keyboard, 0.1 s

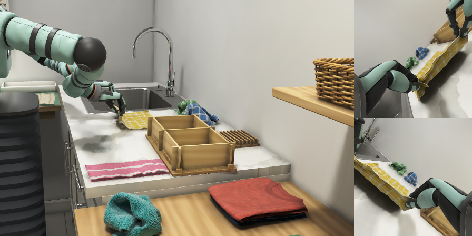R -201 375 1382, 32 91 27, 87 -40 30, 0, tips 13 34 106, 17 44 106, 4 41 106. L -262 374 1557, 41 91 -4, -91 40 -11, 0, tips 12 -33 105, 18 -44 106, 4 -43 106. Base. Camera 443, 1 27 96, 100 -3 0

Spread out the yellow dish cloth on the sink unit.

R> a10 f10 s3 L> a9 f10 s3
